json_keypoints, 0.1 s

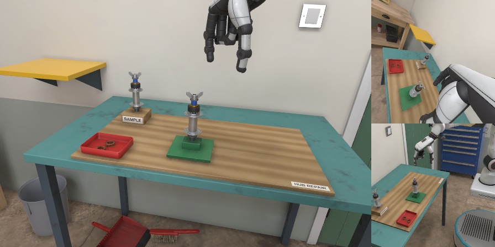R 538 318 306, 1 0 -100, 75 66 1, 68, tips 21 5 177, 21 127 178, 9 62 105, -14 57 94, -31 55 85. Base. Camera -74 291 401, 90 17 -41, 20 -98 4
{"arm": {"points": [536.8, 318.1, 425.6, 504.9, 289.5, 305.3, 570.9, 347.2, 306.0], "thumb": [21.0, 5.5, 177.1], "index": [21.0, 127.1, 178.4], "middle": [8.8, 61.7, 105.1], "ring": [-14.1, 57.1, 93.7], "little": [-30.7, 55.3, 84.6]}, "base": [0.0, 0.0, 0.000]}

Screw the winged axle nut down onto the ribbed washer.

{"done": true}
